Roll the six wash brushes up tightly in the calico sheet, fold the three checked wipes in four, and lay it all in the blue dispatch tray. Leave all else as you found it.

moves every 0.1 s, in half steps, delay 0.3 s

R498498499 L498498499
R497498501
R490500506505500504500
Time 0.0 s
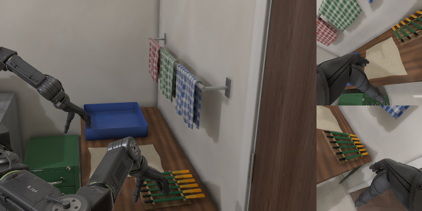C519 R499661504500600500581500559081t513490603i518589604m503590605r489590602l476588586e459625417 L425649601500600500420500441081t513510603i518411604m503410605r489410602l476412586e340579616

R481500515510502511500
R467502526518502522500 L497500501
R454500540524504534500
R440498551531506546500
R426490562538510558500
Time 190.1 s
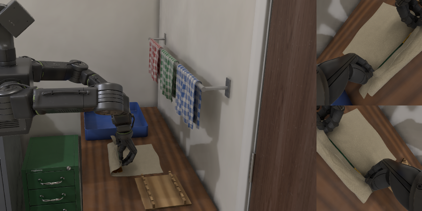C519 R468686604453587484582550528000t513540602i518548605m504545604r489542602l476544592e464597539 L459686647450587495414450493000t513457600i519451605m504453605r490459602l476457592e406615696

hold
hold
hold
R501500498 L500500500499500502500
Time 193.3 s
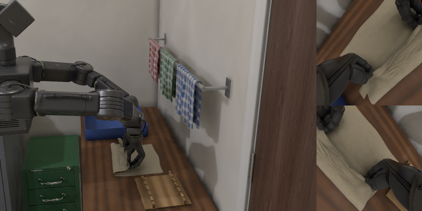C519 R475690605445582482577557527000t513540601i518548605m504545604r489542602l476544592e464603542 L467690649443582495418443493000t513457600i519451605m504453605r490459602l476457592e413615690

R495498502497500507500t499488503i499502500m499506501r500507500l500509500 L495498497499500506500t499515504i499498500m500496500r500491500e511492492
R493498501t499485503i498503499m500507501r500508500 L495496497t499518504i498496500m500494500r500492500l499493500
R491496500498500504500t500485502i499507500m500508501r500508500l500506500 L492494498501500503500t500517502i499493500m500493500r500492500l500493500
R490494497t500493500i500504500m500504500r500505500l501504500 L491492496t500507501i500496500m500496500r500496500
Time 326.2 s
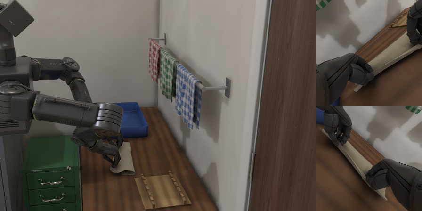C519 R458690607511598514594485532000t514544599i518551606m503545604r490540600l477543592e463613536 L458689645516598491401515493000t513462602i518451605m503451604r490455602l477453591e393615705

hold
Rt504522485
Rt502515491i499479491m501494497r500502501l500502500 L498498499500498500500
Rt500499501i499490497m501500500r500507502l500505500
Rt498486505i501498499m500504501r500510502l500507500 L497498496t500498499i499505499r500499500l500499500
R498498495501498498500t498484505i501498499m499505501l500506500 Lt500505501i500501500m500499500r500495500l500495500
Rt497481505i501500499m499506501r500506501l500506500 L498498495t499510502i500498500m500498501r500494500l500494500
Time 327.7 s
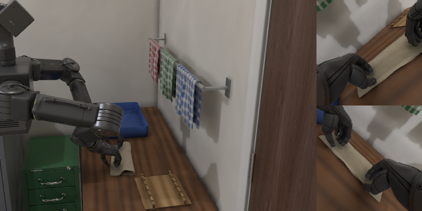C519 R457690606511598515593484532019t512524604i518555605m503555605r490555602l477557592e463613535 L457689643517598491402516491018t513476604i518445605m503445605r490444602l476443592e393616705

R500484500t500498500i500502500m500502500r500502500l500502500 L495486497t500503500i500498500m500498500r500497500l500498500e501488503
R502482501501500498500t500494500i500506500m500506500r500506500l500506500 L496484498t500506500i500494500m500494500r500494500l501494500e504484502
R504480500t500498500i500501500m500502500r500502500l500502500 L500480500501500498500t500503500i500498500m500498500r500498500l501498500e501486503
R506476501t500493500i500506500m500507500r500507500l500506500 L503476499t500506500i500494500m500494500r500494500l500494500
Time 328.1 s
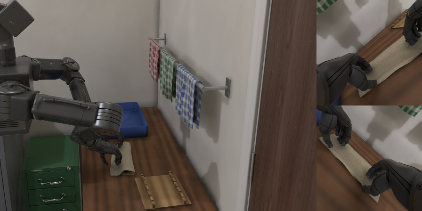C519 R457688606512598515593484532029t512519604i518560605m503560605r490561602l477562592e463612534 L457687643517598491402516491029t513481604i518439605m503440605r490439602l476437592e393615705

R511472501501500498500t500498500i500501500m500501500r500502500l500502500 L503474499501500498500t500502500i500498500m500498500r500498500l500498500
R513472502499500497500t501494500i500506500m500506500r500506500l500506500e503474499 L504474500501500498500t500506500i500494500m500494500r500494500l500496500
R517474502500500496500t501498500i500502500m500501500r500501500l500502500 L508476502502500496500t500502500i500498500m500498500r500498500l500498500
R519480502500500496500t500494500i500506500m500506500r500506500l501504500 L513480502500500496500t500506500i500495500m500494500r500495500l500494500
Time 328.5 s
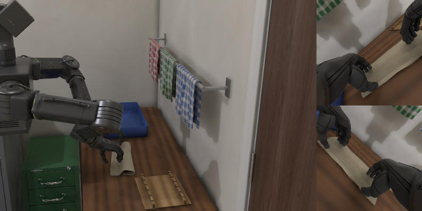C519 R458685606512598515593484532039t512514604i518565605m503566606r490566602l477567592e463610534 L457684643517598491402517491040t513487604i518434605m503435605r490434602l477432592e393613705

R522486504501500494500t500498500i500502500m500501500r500501500l500501500 L516486503501500494500t500502500i500498500m500498500r500498500l500498500
R525490503501500494500t500495500i499505500m500505500r500505500l501502500 L519490502501500494500t500505500i500495500m500495500r500495500l500496500
R527492504502500492500t500498500i499502500m500502500r500502500l500502500 L521494503502500492500t500502500i500498500m500499500r500498500l500499500
R527494504503500493500t500495500i500505500m500505500r500505500l500503499 L519494502502500492500t500505500i500496500m500496500r500496500l500497499
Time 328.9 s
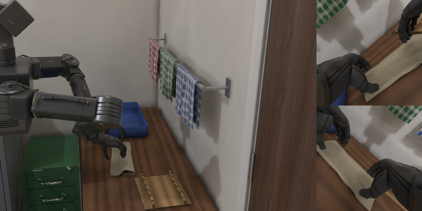C519 R461681607514598515593482532048t513509605i518570605m503570606r490571603l477572592e464606534 L458681644519598491402518491049t512491604i518430605m503430605r490430602l477426592e393611706

R522496504503500493500l500504499 L519496502502500492500l500498499
R519496502 L514496502
R511498501500500496500e501496503 L509496500502500496500
Re501492507
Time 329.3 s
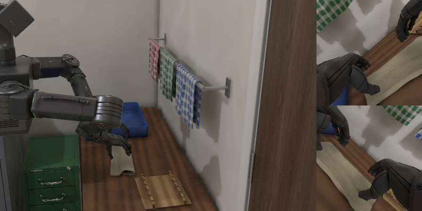C519 R466680608518597516592478532057t513505605i518574606m503574606r490575603l477574592e464606533 L462680644523597492403522492057t512495604i518426605m503426605r489426602l477425591e393611705

L501498498
R500498500
hold
hold
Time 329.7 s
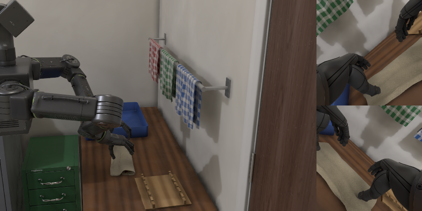C519 R468680608520597516591476532060t513503605i518576606m503575606r490576603l477577591e464605533 L464679645525597493403524492060t512497604i518425605m503425605r489424602l476423591e394612705

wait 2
R496502498501500498500t500503500i500498500m500497500r500498500l500498501 L498502499501500498500t500497500i500503500m500503500r500502500l500503501
R496504498i500499500m500499500r500497500l500497501 L497504496t500496500m500501500r500503500
R496508498502500496500t500508500i500496500m500498499r500494500l500495501 L497506496500500496500t501491500i500505500m500502500r500507500l500506501
R496510498503500495500t500504500i500496500m500496500r500497500 L498508495501500494500t500496500i500505500m500504500r500504500
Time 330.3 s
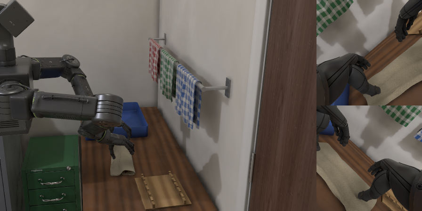C519 R468679609520597516591476532060t513503605i518576606m503575606r490576603l477577591e464605534 L464679645525597493403524492060t512497604i518425605m503425605r489424602l476423591e394612705

R496512498503500495500t500504500i500496500m500495500r500495500l500496500 L497510496501500494500t500495500i500506500m500505500r500505500l500505500
R496514498501500494500t500503500i500496500m500495500r500496500l500497500 L497512496501500494500t500496500i500506500m500505500r500505500l500504500
R496514498501500494500t500504500i500495500m500495500r500495500l500497500 L497514496501500494500t500496500i500505500m500505500r500505500l500505500
R494516499502502492500t500504500i500495500m500495500r500495500l499497500 L498514495502500492500t500496500i500505500m500505500r500505500l500505500
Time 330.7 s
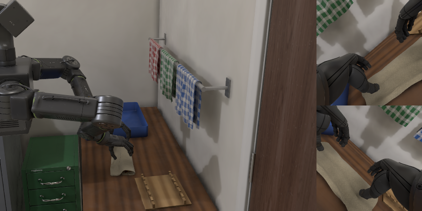C519 R468681609522596517591473532050t513509605i518571605m503571605r490571603l477572592e464606534 L464681644527596493404527492048t513490604i518431605m503429605r489430602l476429592e394613705

R494514499503500493500t500504500i500495500m500495500r500495500l499497500e498514514 L498514495502500492500t500496500i500504500m500507500r500505500l500505500
R493516501503500493500t500504500i500495500m500495500r500495500l500497500e501490536 L495514496502500492500t500496500i500505500m500505500r500506500l500505500
R494514499503500493500t500504500i500495500l500497500e500460564 L495512496t500496500i500504500m500505500r500506500l500505500
R491516500502500492500t500504500i500497500m500499500l500497500e496434600 L495514496501500494500t500496500i500504500m500505500
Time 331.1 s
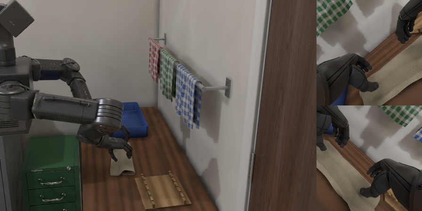C519 R468683609526595518590470531039t513514605i518566606m503565605r490565603l477567592e463609535 L464683644531595494405530492037t513486604i518437605m503435605r490436602l476436592e394616704

R496512498502500492500t500501500m500499500l500500499e485422619 L496512498503502495500t500496500i500503500m500505500
R499508497500500491500t500501500l500498500e483436600 L495514497503500495500t500499500i500499500m500501500
R504504497l500499500e484458570 L495512497503500495500t500495499i500502500m500501500
R502502496e490484535 L496508498t500498500i500501500
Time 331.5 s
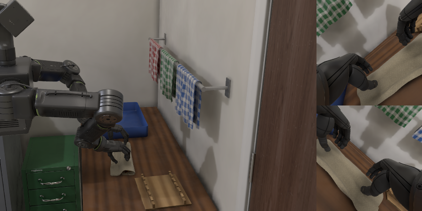C519 R467686609530593520589465531030t513518605i518561606m503561605r490561603l477564592e463605544 L464685643534594494406534492026t513481605i518443605m503442605r490443602l476441592e394618704

Re495494515 L497504496t500497500
Lt500493498i500503499m500503499
Lt499500500i500500501m500501500
Li500499500
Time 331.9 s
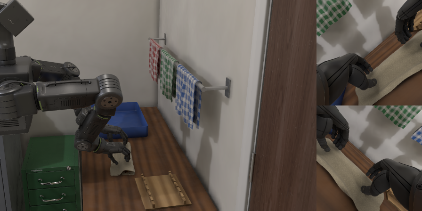C519 R467687609533592520587462531030t513518605i518560606m503561605r490561603l477563592e461597557 L463687643537593495407536493021t513477604i518444605m503443605r490443602l476441592e393620703

Lt500504501
Rt500495500i500505500m500505500r500505500l500505500 Lt500507501i500494500m500493500r500495500l501495500
R499500497t500489500i500511500m500511500r500511500l500511500e503510488 L498500499t500512500i500489500m500488500r500490500l501491500
R501502498499500502500t500495500i500504500m500504500r500504500l500504500e505510485 L498502499499500497500t500505500i500496500m500495500r500496500l500496500
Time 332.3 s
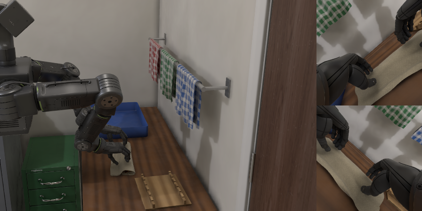C519 R467687609533592519587463531030t513518605i518560606m503561605r490561603l477563592e461596558 L463687643537593495407537493019t512476604i518444605m503445605r490443602l476441592e393621703

R501504498500500504500t500493500i500506500m500506500r500506499l500505500e506514478 Lt500507500i500494500m500494500r500494500l500494500
R501506498499500506500t500503500i500497500m500497500r500497499l500496500e506514478 L498504499500500496500t500493500i500505500m500505500r500506500l500504500
R503508499499502506500t500503500r500497500l500498500e507520472 L496504498501500494500t500493500l500504500
R503508499499500506500t500501500i500499500m500499500r500499500l500498499e506520474 L495506497502500492500t500494500l500503500
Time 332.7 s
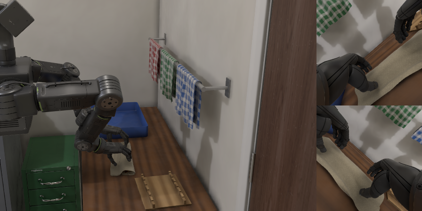C519 R467687609532593519588463531044t513511605i518568606m503568605r490568603l477570592e461597556 L463688643537593495407537493036t512485604i518437605m503436605r490436603l477435592e393621703

R501508498i500501500m500501500l500501499e507518477 L493506497503500490500t500497500i500501500m500501500l500503500
R499504497t500497500i500503500m500503500r500504500l500503500e504516478 L493504497503502490500t500499500
R497502496499500502500t500497500e503518479 L493504497503500488500t500501500m500499500r500499500l500501500e499512497
R496502498t500496500i500504500m500504500r500504500l501502500e503520479 L493504497503500488500t500505500i500497500m500497500r500496500l500497500e500510496
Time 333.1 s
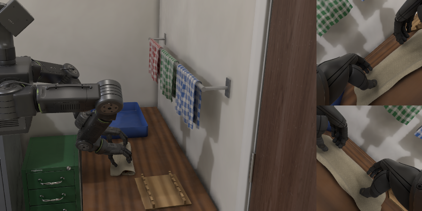C519 R468689609529594518589467531042t513512605i518567606m503567605r490567602l477568592e462600552 L463689643541591496409540493026t512479605i518441605m503440605r490442603l477437592e393622703

R496502498l500503500e502520483 L493504497503500488500r500495500l500496500
R495502497t500496500i500504500m500504500r500504500l501502500e502520483 L493504497502500492500t500505500i500496500m500497500r500495500l500495500
R493502497e502518481 L492504498t500504500i500497500m500497500r500496500l500496500
R493500497501500503500t500496500i500504500m500504500r500504500l500504499e502514483 L492502498500500500500t500504500i500496500m500496500r500496500l500496500
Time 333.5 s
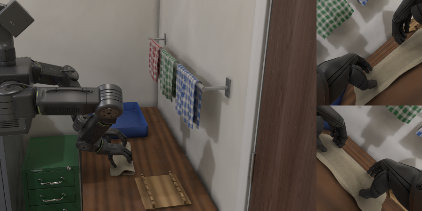C519 R467690609528594518589468531049t513508605i518570606m503570605r490571602l477572592e463602549 L462689643546589497411546494030t512481605i518439605m503438605r489439603l477437592e392625703

R493500497e502506486 L492500498498500504500t500504500r500496500l500497500
R490498497500500504500t500494500i500504500m500504500r500504500l499505498e500506491 L493498497499500506500t500506500i500496500m500497500r500496500l500497500
R490498497e500504496 L491498496498500508500t500507500i500496500m500497500r500497500l500497500
R490498497t500493499i500504500m500504500r500503500l500503499e500500500 L491500496498500508500t500508500m500497500r500497500l500497500
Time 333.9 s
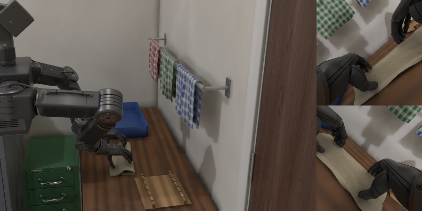C519 R467690608527595518590468531057t513505605i518575606m503575605r490575602l477576591e463605546 L461690643548588497412548494038t512485605i518435605m503434605r489434603l477432592e391626703

R491500496499500502500t500494499r500502500 L490500497498500508500t500509500i500497500m500496500r500497500l500497500
R490498497498500504500t500492499i500504500m500504500r500504500l500505498 L492500498498500508500t501510500i500497500m500496500r500496500l500497500
R490500497t500494499r500503500 L492500498498500508500t501512499i500496500m500496500r500496500l500497499
R490498497t500493499i500503500m500504500r500504500l500503498 L492500498498500508500t500512499m500497500l501497499
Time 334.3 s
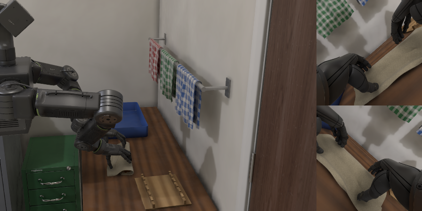C519 R465690608526595518590470531067t513500605i518579606m503579605r490579602l477579590e463606545 L460690643544590496410544494045t512488604i518430605m503431605r489430603l476428592e391625703

R490498497501500503500 L492502498498500508500t500513499i500496500m500496500r500496500l501497499
R490498497t500496500i500502500r500502500l500502499 L492502498498500508500t500514499i500495500m500496500r500496500l500495498
R491500496501500503500 L492502498498500508500t500513499m500496500r500496500
R491500496499500502500t500501500i500501500m500502500r500502500l499504498 L490502497498500508500t499515498i500495500m500495500r500495500l499495498
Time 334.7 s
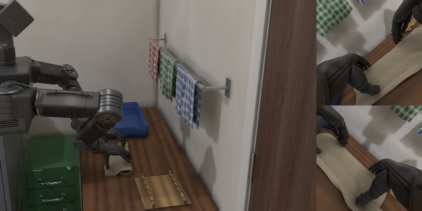C519 R464690608524596517591472531079t513492604i518583606m503583606r489583602l477582589e463606545 L459689642540591495409540493056t513495604i518426605m503426605r489426603l477425592e391623703

R490500497499500502500t500503501 L490504497498500508500
R488498497499500502500t500502501i500502500m500502500r500502500 L490504497498500508500t499513497i500496500m500496500r500496499l500495498
R488498497 L492504498498500508500
R488498497499500502500t499499500m501502500r500502500l500503499 L492504498499500506500t499510497i500496500m500496500r500496500l500497498
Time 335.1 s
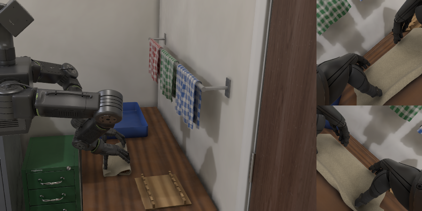C519 R463690607523596517591473531081t513491604i518585606m503585606r489585602l477584588e463606545 L457689642536593494407535493071t513504604i518420605m503420605r489420603l477421590e391622704

R488498497 L492502498499500506500t499506498
R488498497t500498500i500503499m500502500r500502500l500502499 L490500497499500506500t499505498i500497500m500496500r500496500l500496498
R488500497 L490500497499500506500t499503499
R490500497499500502500t500498500i500504499m500502500r500502500l500501499e499498506 L493500497499500506500t500503498i500497499m500496500r500496500l499495497
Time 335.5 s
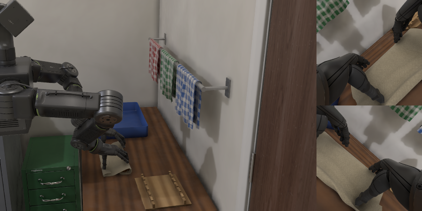C519 R461690607522596517591474531081t513491604i518585606m503587606r489588602l477586587e463606545 L456690642531595493405530493081t513514602i518415605m503416605r489415602l477417588e391621704

R490500497e500492509 L495498497499500506500t500501499
Re499490511 L495498497499500506500t500496502
R495498497 Lt500493503
R495498497
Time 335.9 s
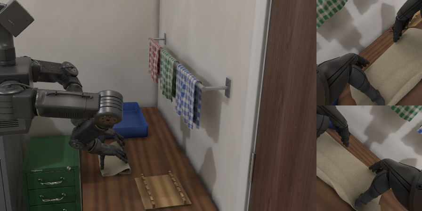C519 R459690607521596516592475531081t513490603i518588605m503589606r489590602l477586587e463606545 L455690642527596493404527492081t512518600i518413605m503412605r489411602l477414587e391620704

hold
hold
hold
hold
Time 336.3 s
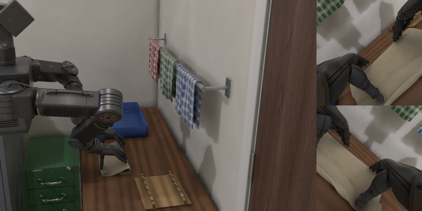C519 R458690607521596516592475531081t513489603i518589604m504590606r489590602l477585587e463605547 L454690642525597492403524492081t513512603i518411604m503411605r489410602l477415587e391620705

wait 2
R501498498501500503500 L499498497499500502500
R504498500t500501501i500499501m500499500r500498500l499502499e502502487 L499496497500500504500t500498501i500501501m500501500r500502500l500499499
R510496503499500506500 L502494496499500506500
R516492503498500508500t500502501i500498501m500497500r500497500l499501500 L504492495498500508500t500498501i500502501m500502500r500502500l500499500
R522490506499500511500t500506502i500497501m500497500r500495500l500497501 L509490495499500511500
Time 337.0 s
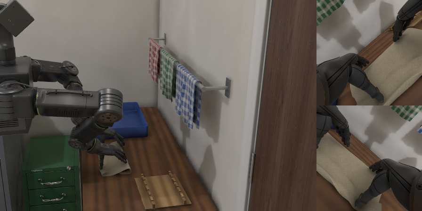C519 R458690607520597516592476531081t513489603i518589604m504590606r489590602l477585587e463605546 L454690642524597492403524492081t513511603i518411604m503411605r489410602l477414587e391620705

R526488506498500513500t500511503i499496501m500496500r500494500l500496502 L509488495498500513500t500498501i500502501m500502500r500502500l499499500
R526488506498500514500t500513503i499494502m500496500 L509486495498500513500t500496501i499504501
R523488507498500514500t500506501i500497501m500498500r500497500l500498501 L509486495498500513500i500502500m500502500r500502500
R522488506499500511500t500496498i500500499m500498499r500501500l500501500 L510490498499500511500t500499500i500499500m501500500r500503500l500502501
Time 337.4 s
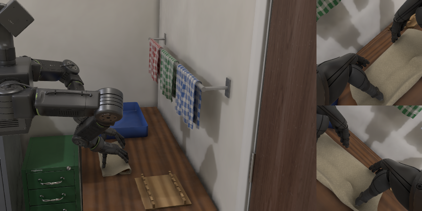C519 R461689608515598515593480532080t513494605i518586605m504586606r489585602l477584588e463604544 L455689641520598492402519492081t513508604i518413605m503413605r489412602l477414587e393618704

R518492504500500509500t500495499i500503499m499500500r500499500l500499501e502494483 L512492499497500510500t500495501i500501500m500502500r500505500l500503502e519478493
R516494503499500506500t500495499i500504499m500499500r500498500l500499500e502504481 L511494501498500508500t500498500i500505500m500505500
R514496502499500506500t500501499i500499498m500495500r500496500l500497501e501510480 L511494501i500504500r500505500l500504502
R513496502499500506500t500502499i500496499m500495500r500496500e501512480 L513496502500500504500t500499500i500503500m500505500r500504500
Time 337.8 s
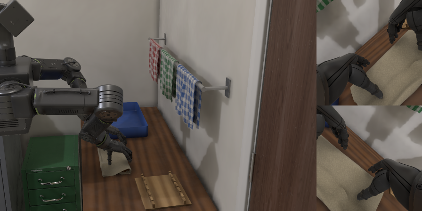C519 R465687609508599514594488532070t513500606i517581607m504583605r489582602l476583588e464600541 L457687641513599491401512492078t513505605i518415605m503414605r489416602l477417588e395615704

R511496501t500502499i500493499m500495500r500496500l500496502e501510480 L513496502500500504500t500496500i500504500m500505500r500505500
R511496501500500504500t500504500i500497500m500495500r500496500e501506485 L511498501499500506500t500493499m500505500r500504500l500503501
R513498502500500504500t500505500i500496500m500495500r500495500l501494502 L511496501t500493499i500503500m500505500r500505500l500504501
R511500501500500504500t500505500i500496500m500495500r500496500 L511498501498500504500t500499499i500503500m500505500r500504500
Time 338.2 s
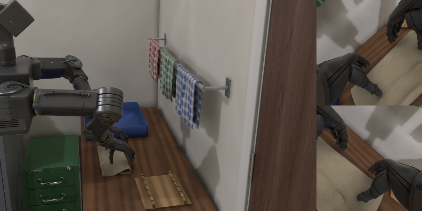C519 R467687610504599514594492532067t513499605i517578606m503579605r489578602l476580589e464601538 L459687641509599490401508492069t513502606i518420606m503420605r489422602l476421590e397612703

R509500500498500504500t500501500i501500500m500499500r500498500l500498500e500508491 L509500500498500504500t499498500i500503500r500502500
R504504500t500507500i500498500m500498500 L506506501i500503500
R503510499t500501500i500500499m500501500r500501500l500502500 L503510499t500495500i500501500r500499500
R500514500i500499500 L500514500t500499500m500499500
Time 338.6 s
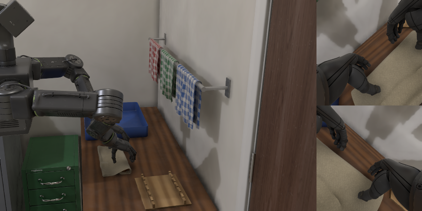C519 R469687610502599513595494532056t513504604i517573606m503573605r489573602l477574592e464602536 L461686641507599489401506492057t513496605i518425606m503427605r489427602l476425591e398611703

R498516499501500498500i500501500m500501500 L496514498501500498500t500501500l501501501
R496514498 L496514498
R496514498 L496512498l500499500
R496512498 L496512498l500499500
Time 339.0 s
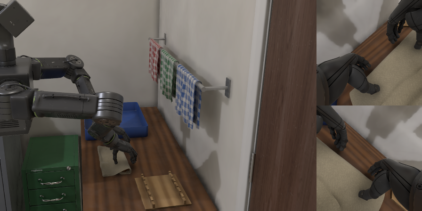C519 R470688610501599513595495532055t513506605i518573605m503573605r489573602l477576591e464604536 L461688642506599489400505492053t513493605i518427606m503427605r489427602l476425591e399612702

R496510498 L496512498
R496508498 L496510498
R496508498t500502500i500498500m500498500r500498500l500498500 L496508498t500498500i500501500m500502500r500502500l500502500
R496506498t500505500m500499500r500494500l500494500 Li500500499m500501500r500505500l500505500
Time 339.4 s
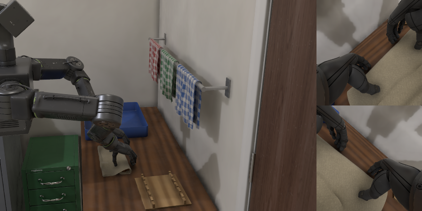C519 R470691610502599513595494532055t513506604i518573605m503573605r489574602l477576592e464606536 L461691641506599489400505492055t512494605i518427606m503427605r489427602l477425592e399613702

R496504498501500498500t500502500i500498500m500498500r500498500l500499500 L496502498501500498500t500493500i500503500m500502500
Rt500502500m500499500r500495500l500496500 Lt500497500i500503500m500503500r500502500l500501500
R496500498t500506500i500496500m500497500r500496500l500496500 L496500498t500498500m500502500r500503500l500503500
R496500498501500498500t500503500i500496500m500495500r500498500l500497500 L496500498501500498500t501493500i500505500m500503500r500504500l500504500
